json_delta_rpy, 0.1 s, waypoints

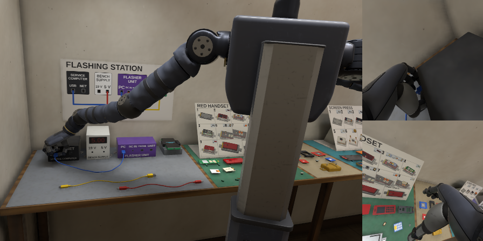R 492 -129 1116, 0 0 -100, 100 0 0, 96, tips 15 -12 123, 21 106 124, 4 106 125, -13 107 122, -28 104 102. L 155 844 831, 0 4 -100, 48 -87 -4, 4, tips 18 -32 107, 19 -59 108, 7 -45 63, -10 -43 56, -22 -41 51. Base. Camera -784 141 1341, 95 15 -27, 18 -98 8

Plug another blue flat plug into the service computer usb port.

{"right": {"position": {"x": 0.3, "y": -0.3, "z": -0.2}, "rotation": {"roll": 0.0, "pitch": -0.2, "yaw": -0.9}}, "left": {"position": {"x": 1.0, "y": -0.2, "z": 0.7}, "rotation": {"roll": 0.0, "pitch": 0.2, "yaw": -0.1}, "grip": 0.00, "thumb": {"thumb_x": -1.0, "thumb_y": -0.1, "thumb_z": -0.1}, "index": {"index_x": 0.1, "index_y": 1.1, "index_z": -0.1}, "middle": {"middle_x": 0.0, "middle_y": 0.0, "middle_z": 0.3}, "ring": {"ring_x": -0.4, "ring_y": 0.3, "ring_z": 0.3}, "little": {"little_x": 0.9, "little_y": 0.8, "little_z": 1.6}}, "base": {"forward": 0.1, "left": 0.0, "turn_left": 0.0}}
